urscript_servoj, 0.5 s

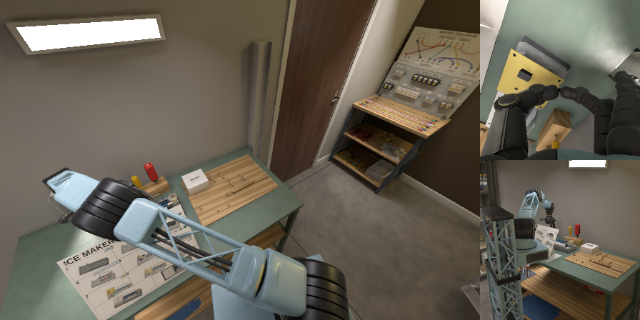R joints -60 68 -19 49 19 65 -5, 610 721 118, 0 -1 -100, 65 76 -1, 1, tips 0 -14 158, 30 106 171, 0 10 160, -30 105 171. Torso joints 632. Base. Camera 20 185 929, 71 -17 -69, -24 -97 0
servoj([-1.0487, 1.1943, -0.3243, 0.8638, 0.3300, 1.1305, -0.0905])
rq_move(253)
set_thumb([0.000, -0.014, 0.158])
set_index([0.030, 0.106, 0.171])
set_middle([0.000, 0.010, 0.160])
set_ring([-0.030, 0.105, 0.171])
set_torso([0.632])
set_base([0.000, 0.000, 0.0000])

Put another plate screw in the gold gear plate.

servoj([-1.0458, 1.2041, -0.3192, 0.8650, 0.3321, 1.1121, -0.0932])
rq_move(255)
set_thumb([0.000, -0.012, 0.157])
set_middle([0.000, 0.006, 0.158])
set_ring([-0.030, 0.106, 0.171])
set_base([0.000, 0.000, -0.0003])
